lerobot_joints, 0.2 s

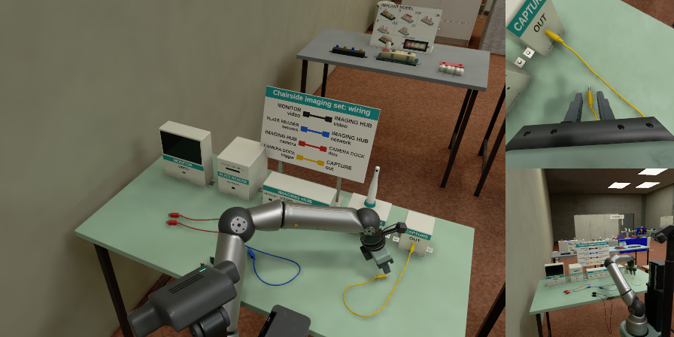R joints 66 45 -79 92 49 56 -9, -259 -523 60, -34 -25 -91, -60 80 1, 26. Torso joints 281. Base. Camera -278 434 1071, 36 -72 -59, -90 -44 0
{"j1.pos": 66.3, "j2.pos": 45.4, "j3.pos": -79.5, "j4.pos": 92.3, "j5.pos": 48.6, "j6.pos": 56.2, "j7.pos": -9.1, "grip.pos": 23, "t1.pos": 281.1, "forward.pos": 0.0, "left.pos": 0.0, "turn_left.pos": 0.0}

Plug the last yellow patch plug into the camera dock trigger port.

{"j1.pos": 66.0, "j2.pos": 45.6, "j3.pos": -78.2, "j4.pos": 94.2, "j5.pos": 49.6, "j6.pos": 54.1, "j7.pos": -9.9, "grip.pos": 23, "t1.pos": 281.0, "forward.pos": -0.2, "left.pos": 0.0, "turn_left.pos": 0.0}
